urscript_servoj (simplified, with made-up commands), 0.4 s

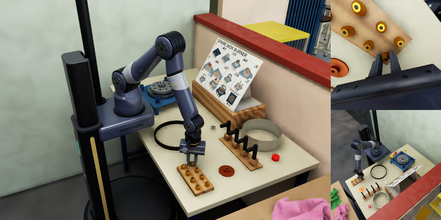R joints 69 56 98 -1 27 -120, 203 -381 31, -1 0 -100, -77 63 1, 19. Torso joints 583. Base. Camera -369 -1248 965, 39 76 -53, 88 -47 -2
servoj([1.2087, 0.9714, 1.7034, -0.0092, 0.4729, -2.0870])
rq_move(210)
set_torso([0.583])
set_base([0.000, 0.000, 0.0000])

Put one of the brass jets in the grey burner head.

servoj([1.1835, 0.8821, 1.7533, -0.0084, 0.5124, -2.0626])
rq_move(255)
